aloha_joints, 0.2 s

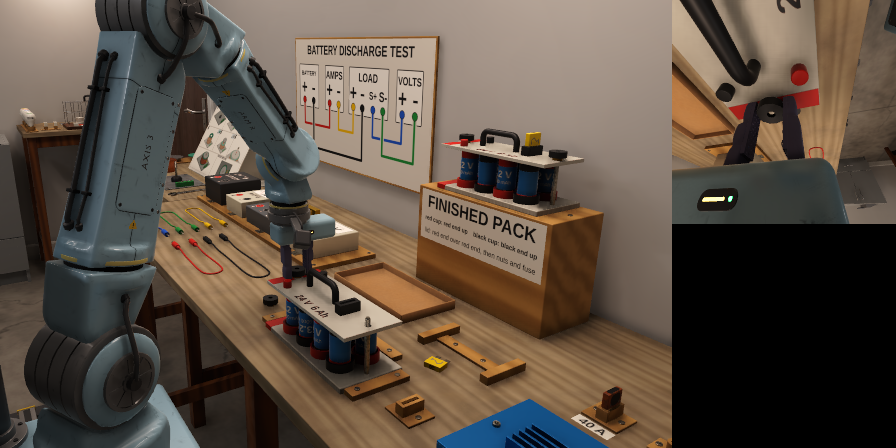R joints -26 13 1 123 -14 52 -74, 402 172 101, 0 0 -100, -100 5 0, 26. Torso joints 450. Camera -21 -648 467, 51 81 -29, 85 -53 0
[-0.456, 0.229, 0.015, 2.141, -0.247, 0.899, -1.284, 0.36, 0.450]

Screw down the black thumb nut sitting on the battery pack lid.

[-0.531, 0.240, -0.055, 2.124, -0.226, 0.908, -0.851, 0.28, 0.451]
